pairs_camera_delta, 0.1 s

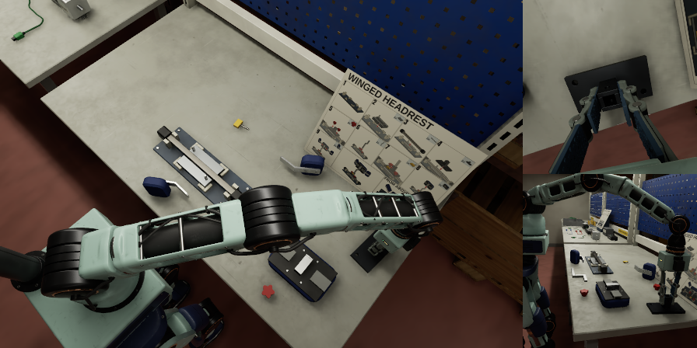R 330 201 942, 0 44 90, 75 -59 29, 27. Base. Camera 1830, 0 -44 -90

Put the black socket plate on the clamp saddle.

position x=-1 y=-4 z=-8 rotation rx=+0.0 ry=-0.1 rz=+0.0 grip=-27 | base forward=+0 left=+0 turn_left=+0.0
